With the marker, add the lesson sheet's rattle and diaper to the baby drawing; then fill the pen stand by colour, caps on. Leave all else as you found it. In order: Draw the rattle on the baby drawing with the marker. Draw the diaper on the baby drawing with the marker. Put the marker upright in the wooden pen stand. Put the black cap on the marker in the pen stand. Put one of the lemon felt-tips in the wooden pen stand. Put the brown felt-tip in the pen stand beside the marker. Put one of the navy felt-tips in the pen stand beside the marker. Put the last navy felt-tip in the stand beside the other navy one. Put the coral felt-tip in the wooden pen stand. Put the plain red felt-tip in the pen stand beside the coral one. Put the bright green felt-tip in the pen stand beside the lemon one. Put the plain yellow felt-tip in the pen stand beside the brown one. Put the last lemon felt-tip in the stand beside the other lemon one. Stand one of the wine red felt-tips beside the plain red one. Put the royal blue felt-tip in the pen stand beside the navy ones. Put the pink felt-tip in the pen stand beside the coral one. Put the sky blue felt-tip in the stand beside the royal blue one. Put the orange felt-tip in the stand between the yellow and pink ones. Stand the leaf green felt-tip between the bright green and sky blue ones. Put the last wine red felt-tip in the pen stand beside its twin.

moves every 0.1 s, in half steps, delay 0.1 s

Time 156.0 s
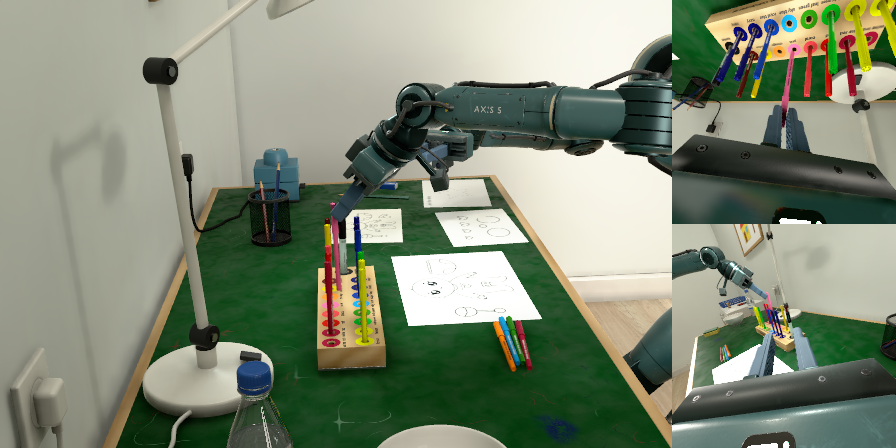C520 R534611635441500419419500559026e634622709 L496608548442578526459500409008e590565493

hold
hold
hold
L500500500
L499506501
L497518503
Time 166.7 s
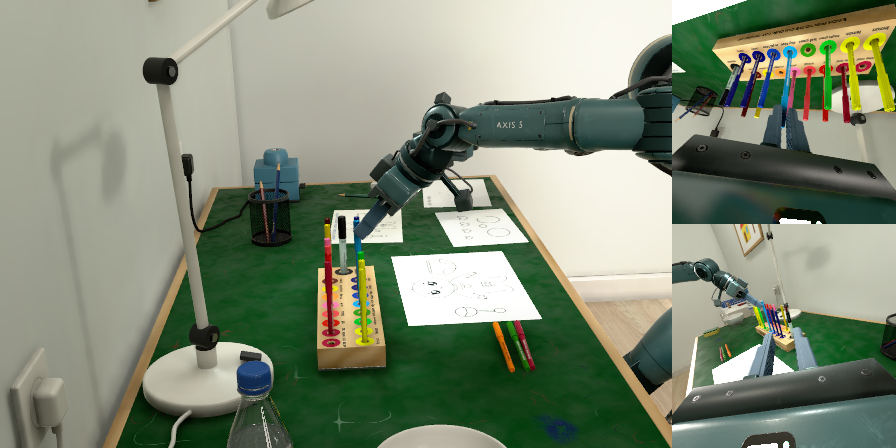C520 R534611635441500419419500559026e634622709 L506615548442577526458499409008e595565486

L507518504496500504500e500494503
L507520504496500504500
L504520504497500503500
L503524500
L503520500
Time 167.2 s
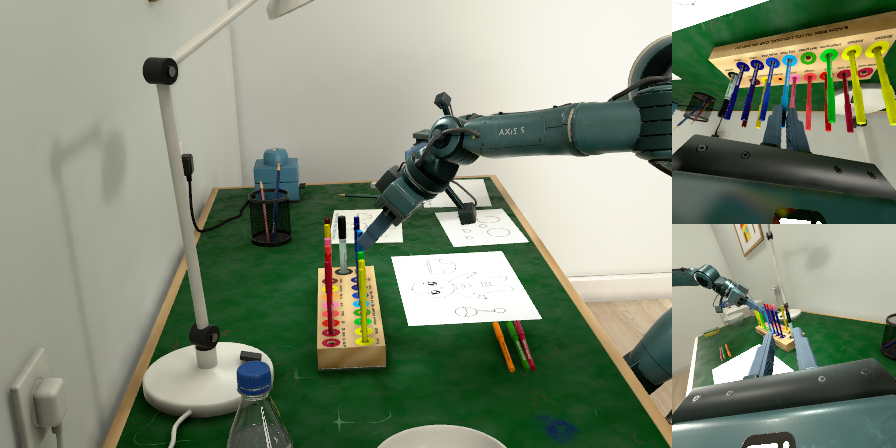C520 R534611635441500419419500559026e634622710 L507621549440576524458495409008e594565487

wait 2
L500500500
hold
L500500500500500500510
L500500500500500500506
hold
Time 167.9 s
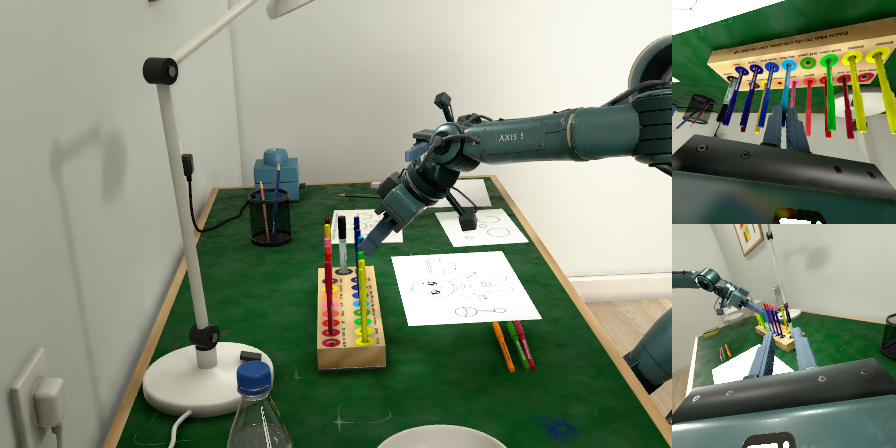C520 R534611635441500419419500559026e634622710 L507622549440576524458496409014e594566487

hold
L501496499
L507488496
L517480495496502498500
L529474492487506493500
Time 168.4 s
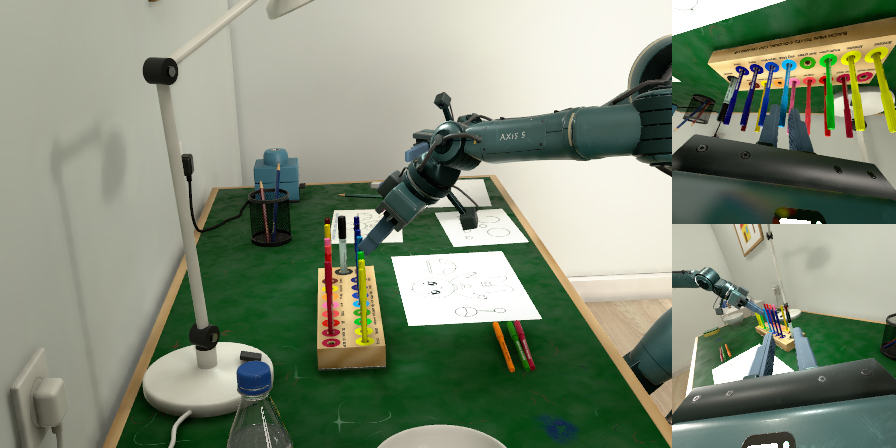C520 R534611635441500419419500559026e634622710 L508621548440576524458495409014e596565485

L537478495478514485500
L541490500465522478500
L548506504456528470500e483464541
L556516507453530467500
L562524508452530466500
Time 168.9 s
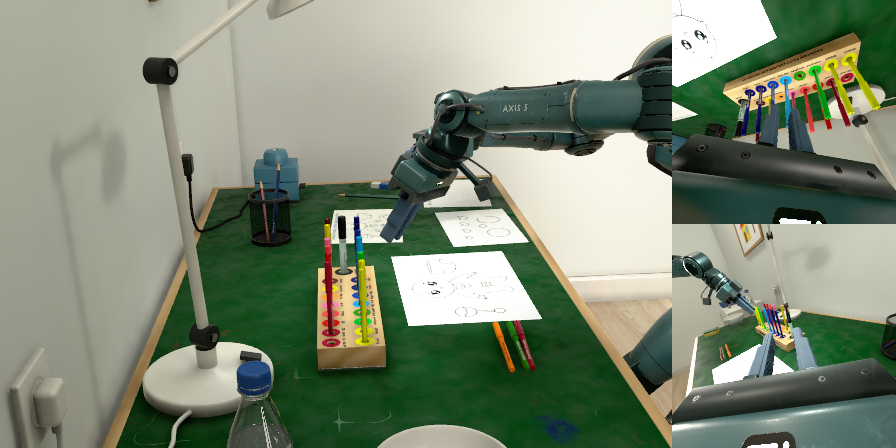C520 R534611635441500419419500559026e634622710 L521619548461592506438479425014e594557492

L565530508450530467500
L563532509450530467500
L563532509450530467500
L563532509452530466500e474492574
L565530510453530467500
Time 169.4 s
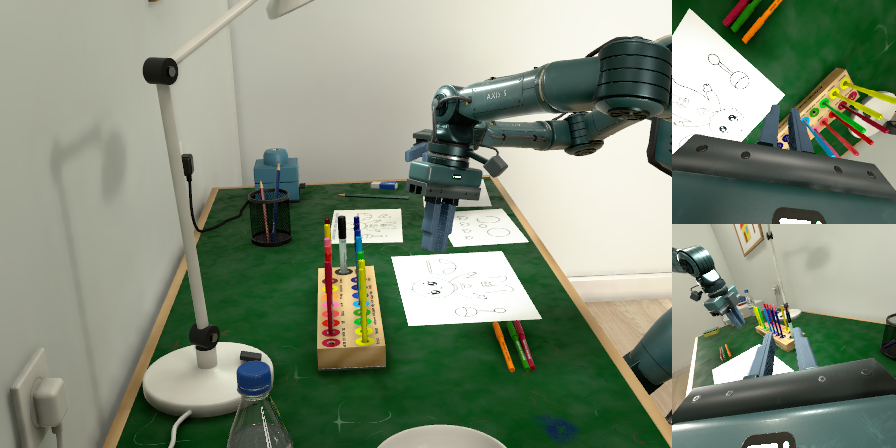C520 R534611635441500419419500559026e634622710 L537626550485595473415474454014e586554509

L565530510451530469500
L562532510450532467500
L556536507453530467500
L547542500456528470500
L531542495463522475500e487534565
